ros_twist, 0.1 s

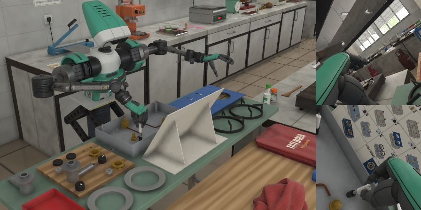R 527 -205 108, 1 0 -100, 87 50 1, 1, tips 15 36 124, 16 59 125, 6 45 62, -10 43 56, -22 41 51. L 556 495 223, 64 30 -71, -64 -30 -71, 96, tips 15 12 123, 21 -106 124, 4 -106 125, -13 -107 122, -28 -104 102. Base. Camera 1584 -1305 872, -60 70 -40, 76 65 0

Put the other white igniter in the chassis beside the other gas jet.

right_twist: {linear: {x: -0.010, y: 0.000, z: -0.020}, angular: {x: -0.09, y: 0.00, z: 0.00}}
right_gripper: {position: 0.000}
right_thumb: {thumb_x: 0.000, thumb_y: 0.000, thumb_z: 0.000}
right_index: {index_x: 0.000, index_y: 0.000, index_z: 0.000}
right_middle: {middle_x: 0.000, middle_y: 0.000, middle_z: 0.000}
right_ring: {ring_x: 0.000, ring_y: 0.000, ring_z: 0.000}
right_little: {little_x: 0.000, little_y: 0.000, little_z: 0.000}
left_twist: {linear: {x: 0.000, y: 0.000, z: 0.000}, angular: {x: 0.00, y: 0.00, z: 0.00}}
left_gripper: {position: 0.096}
left_thumb: {thumb_x: 0.000, thumb_y: 0.000, thumb_z: 0.000}
left_index: {index_x: 0.000, index_y: 0.000, index_z: 0.000}
left_middle: {middle_x: 0.000, middle_y: 0.000, middle_z: 0.000}
left_ring: {ring_x: 0.000, ring_y: 0.000, ring_z: 0.000}
left_little: {little_x: 0.000, little_y: 0.000, little_z: 0.000}
cmd_vel: {linear: {x: 0.000, y: 0.000}, angular: {z: 0.00}}
